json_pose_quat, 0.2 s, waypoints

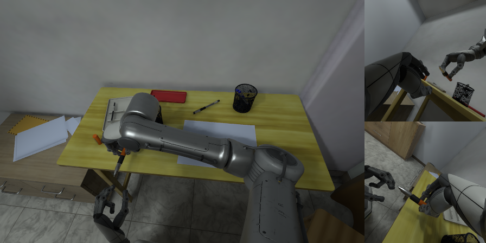R 471 86 82, 0 4 -100, -4 100 4, 9, tips 16 33 135, 25 59 135, 5 59 134, -12 69 132. L 356 82 8, 100 1 0, 0 -83 -55, 30, tips 15 -27 134, 26 -73 135, 7 -74 135, -11 -43 71. Base. Camera 199 -199 627, 61 14 -78, 16 -99 -6
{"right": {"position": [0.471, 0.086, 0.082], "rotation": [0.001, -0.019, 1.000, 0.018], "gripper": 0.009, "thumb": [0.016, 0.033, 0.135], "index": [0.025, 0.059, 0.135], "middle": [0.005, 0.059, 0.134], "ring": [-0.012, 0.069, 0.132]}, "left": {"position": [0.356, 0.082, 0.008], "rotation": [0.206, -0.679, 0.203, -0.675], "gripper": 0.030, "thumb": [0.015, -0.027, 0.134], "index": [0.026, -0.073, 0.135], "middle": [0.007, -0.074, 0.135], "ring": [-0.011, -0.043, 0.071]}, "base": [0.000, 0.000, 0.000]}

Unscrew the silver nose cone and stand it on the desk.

{"right": {"position": [0.482, 0.085, 0.090], "rotation": [0.001, 0.042, 0.997, 0.057], "gripper": 0.000, "thumb": [0.024, 0.074, 0.116], "index": [0.020, 0.034, 0.122], "middle": [0.006, 0.046, 0.127], "ring": [-0.011, 0.069, 0.132]}, "left": {"position": [0.356, 0.083, 0.008], "rotation": [0.345, -0.621, 0.343, -0.614], "middle": [0.006, -0.074, 0.135]}}
